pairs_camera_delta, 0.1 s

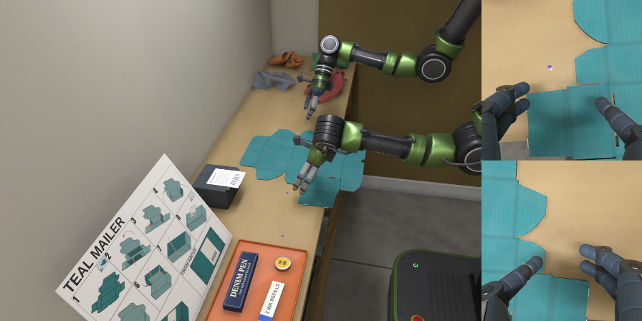R 256 -187 1512, -21 75 63, 15 -61 78, 46, tips 0 -33 146, 12 30 146, -12 30 146. L 195 56 1218, -27 72 64, 46 -48 74, 82, tips 0 51 145, 12 -48 147, -12 -48 147. Base. Camera 1674, -10 -81 -58

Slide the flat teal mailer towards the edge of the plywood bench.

R: position x=-33 y=-13 z=-15 rotation rx=-7.4 ry=+1.9 rz=+6.4 grip=-1 thumb thumb_x=+0 thumb_y=+1 thumb_z=+0 index index_x=+0 index_y=+0 index_z=+0 middle middle_x=+0 middle_y=+0 middle_z=+0 | L: position x=+58 y=-24 z=+20 rotation rx=+2.4 ry=-4.2 rz=+3.7 grip=+6 thumb thumb_x=+0 thumb_y=+2 thumb_z=+0 index index_x=+0 index_y=-4 index_z=+0 middle middle_x=+0 middle_y=-4 middle_z=+0 | base forward=+0 left=+0 turn_left=+0.0
